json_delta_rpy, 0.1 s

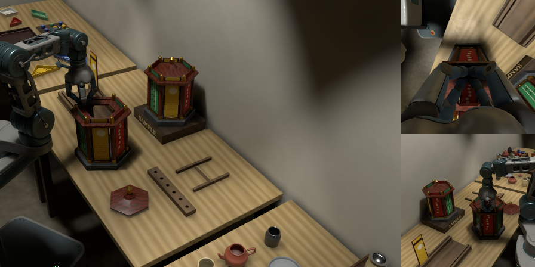R 329 -199 250, 0 -3 -100, 71 -71 2, 5, tips 0 -11 156, 11 0 157, 0 13 157, -14 0 156. Base. Camera -892 -1194 1269, 74 29 -60, 42 -90 8

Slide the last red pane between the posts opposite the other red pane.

{"arm": {"position": {"x": -0.2, "y": -0.3, "z": -0.5}, "grip": 0.00}}
